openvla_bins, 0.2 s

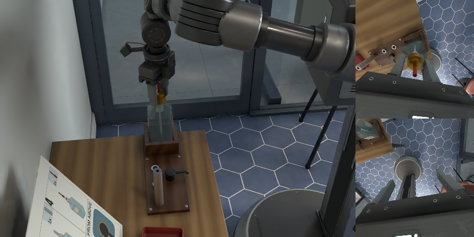R 142 -373 1351, 2 77 63, -4 -63 77, 110. L -52 -61 1295, 2 77 63, 49 -56 67, 47. Base. Camera 964, -2 -77 -63

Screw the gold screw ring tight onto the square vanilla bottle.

128 128 128 128 128 128 255 128 128 128 127 118 122 72 128 128 128
